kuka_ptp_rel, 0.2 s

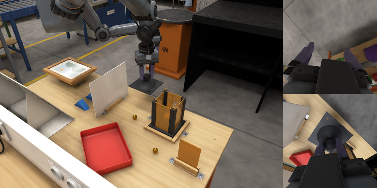R joints -28 124 8 133 -53 6 55, 332 -374 169, 0 -1 -100, 100 1 0, 35. L joints 22 -1 -4 80 3 -102 2, 556 213 2, 0 0 -100, 0 -100 0, 94. Torso joints 465. Base. Camera 106 -1183 684, 20 78 -59, 97 -25 -1

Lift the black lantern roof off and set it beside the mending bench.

R: PTP_REL {A1 -13.13, A2 0.92, A3 2.91, A4 -2.64, A5 5.83, A6 -7.22, A7 0.05}
R: GRIP(0.3)
L: PTP_REL {A1 -0.06, A2 0.01, A3 0.00, A4 0.05, A5 0.00, A6 -0.01, A7 0.00}
